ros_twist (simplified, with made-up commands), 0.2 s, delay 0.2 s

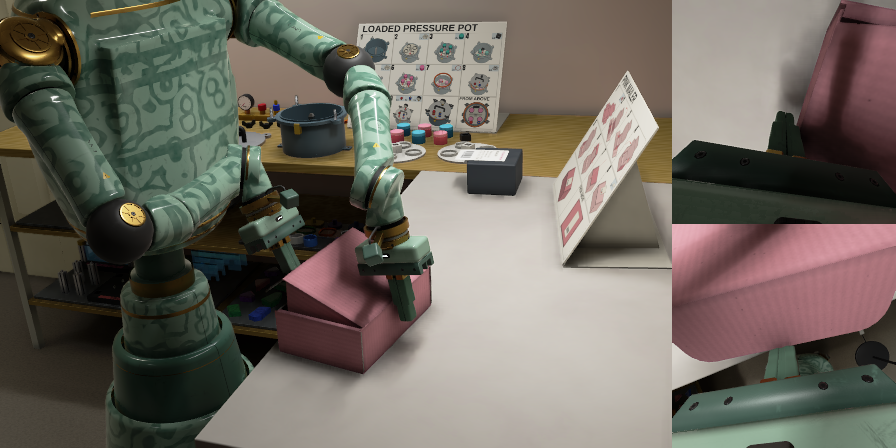R 341 -5 850, 43 0 -90, 3 -100 1, 0. L 556 -3 834, 20 0 -98, -98 -3 -20, 0. Base. Camera 1154 -1006 1480, -54 75 -38, 83 55 -8

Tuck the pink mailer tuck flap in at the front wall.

right_twist: {linear: {x: 0.050, y: 0.002, z: 0.030}, angular: {x: -0.01, y: 0.24, z: -0.04}}
right_gripper: {position: 0.000}
left_twist: {linear: {x: 0.000, y: 0.000, z: 0.000}, angular: {x: 0.00, y: 0.00, z: 0.00}}
left_gripper: {position: 0.005}
cmd_vel: {linear: {x: 0.000, y: 0.000}, angular: {z: 0.00}}
